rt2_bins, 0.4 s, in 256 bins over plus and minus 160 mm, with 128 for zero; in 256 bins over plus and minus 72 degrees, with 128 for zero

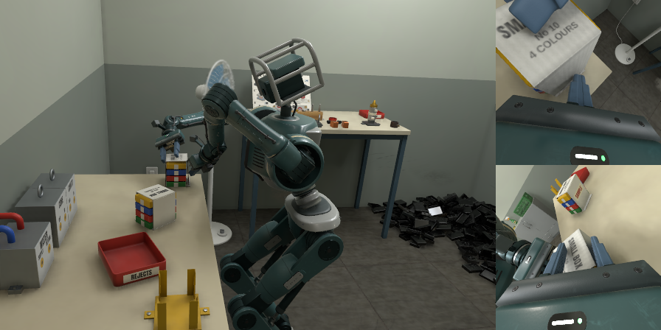R 430 -156 108, 4 93 -37, 85 -23 -47, 47. L 341 -154 43, 36 -57 -74, -84 -55 1, 0. Base. Camera 465 1372 641, -21 -92 -34, -98 20 6

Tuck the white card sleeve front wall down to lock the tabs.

0 127 128 125 128 128 128 147 133 128 129 128 128 128 254 128 128 128
